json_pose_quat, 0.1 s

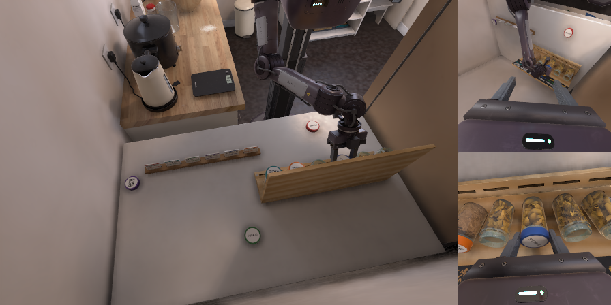R 643 -14 140, 47 4 -88, -8 100 0, 58. L 334 69 542, 46 -45 -76, -9 83 -54, 80. Base. Camera 971 -427 862, -50 1 -87, 10 99 -4
{"right": {"position": [0.643, -0.014, 0.140], "rotation": [0.243, -0.037, 0.969, 0.010], "gripper": 0.058}, "left": {"position": [0.334, 0.069, 0.542], "rotation": [0.217, -0.111, 0.933, -0.266], "gripper": 0.080}, "base": [0.000, 0.000, 0.000]}

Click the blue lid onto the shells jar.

{"right": {"position": [0.644, -0.013, 0.143], "rotation": [0.240, -0.037, 0.970, 0.010], "gripper": 0.048}, "left": {"rotation": [0.218, -0.110, 0.933, -0.265]}}
